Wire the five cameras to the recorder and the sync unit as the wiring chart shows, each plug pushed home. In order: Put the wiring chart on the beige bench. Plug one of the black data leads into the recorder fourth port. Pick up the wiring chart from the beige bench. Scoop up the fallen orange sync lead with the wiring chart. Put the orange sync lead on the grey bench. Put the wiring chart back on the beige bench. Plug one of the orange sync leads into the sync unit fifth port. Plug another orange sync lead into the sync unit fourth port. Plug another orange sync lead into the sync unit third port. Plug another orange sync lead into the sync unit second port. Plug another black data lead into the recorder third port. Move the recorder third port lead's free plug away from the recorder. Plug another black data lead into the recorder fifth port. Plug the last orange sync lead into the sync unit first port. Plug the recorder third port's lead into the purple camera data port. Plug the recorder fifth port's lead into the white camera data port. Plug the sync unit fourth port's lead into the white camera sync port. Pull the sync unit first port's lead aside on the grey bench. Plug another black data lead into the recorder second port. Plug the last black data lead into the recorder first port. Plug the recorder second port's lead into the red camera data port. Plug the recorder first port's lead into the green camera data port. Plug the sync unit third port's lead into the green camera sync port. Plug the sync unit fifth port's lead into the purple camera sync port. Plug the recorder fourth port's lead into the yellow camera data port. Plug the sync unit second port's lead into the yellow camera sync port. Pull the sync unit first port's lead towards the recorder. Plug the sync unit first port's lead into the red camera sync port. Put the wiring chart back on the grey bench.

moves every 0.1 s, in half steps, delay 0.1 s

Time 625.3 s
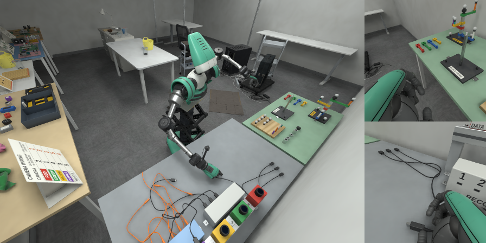C542 R562738384533586538577499436017t517524607i517569608m506544574r490540566l478540560e477692447 L684691583523587456411500455014t517473607i517432608m506457574r490460566l479461559e597637659

R500500500
R502504503500498500500
R504508505500496503500
R505510506500494503500
R505508506500494500500
R505508506500494500500
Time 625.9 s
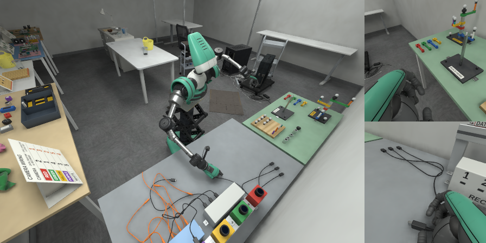C542 R562739385531587539578500438017t517524607i517569608m506544574r490540566l478540560e478692447 L684691583523587456411500455014t517473607i517432608m506457574r490460566l479461559e597637659

R502510506
R501510504
R501512504
R502512503
R501512502
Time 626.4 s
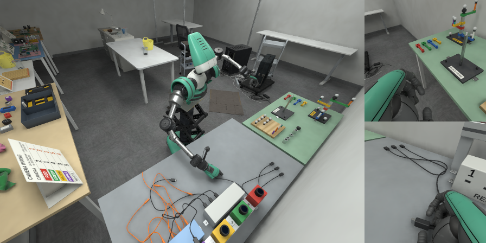C542 R563742386530587540580500440017t517524607i517569608m506544574r490540566l478540560e479693447 L684691583523587456411500455014t517473607i517432608m506457574r490460566l479461559e597637658

R500512500
R500512500
R500512500
R500510500
R500500500
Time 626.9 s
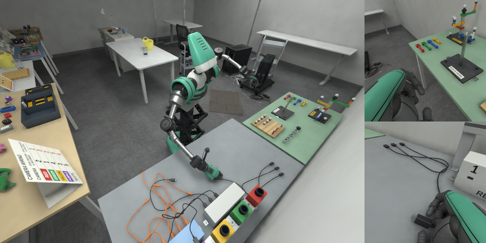C542 R563745386530587540580500440017t518524607i517569608m506544574r490540566l478540560e480695447 L684691583523587456411500455014t517473607i517432608m506457574r490460566l479461559e597637658

Ri500501500
hold
hold
Rt499501499
hold
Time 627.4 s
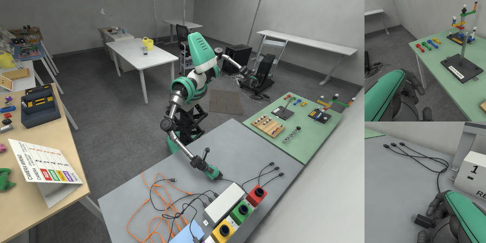C542 R563745386530587540580500440018t517524607i517570607m506544574r490540566l478540560e480695447 L684691583523587456411500455014t517473607i517432608m506457574r490460566l479461559e597637658

hold
Rt501505500i501495500
R500502500
hold
R500504500i500495500
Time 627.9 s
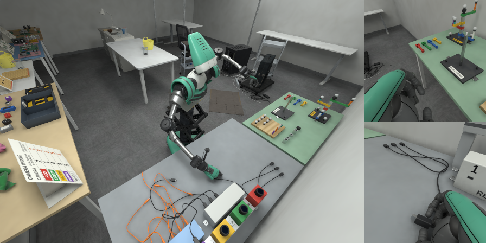C542 R563745386530587540580500440011t518528606i518566607m506544574r490540566l478540560e480695447 L684691583523587456411500455014t517473607i517432608m506457574r490460566l479461559e597637658

hold
Rt499501500i500496500
Rt499503501i500496501
Ri500496501
Rt500504500i501496500
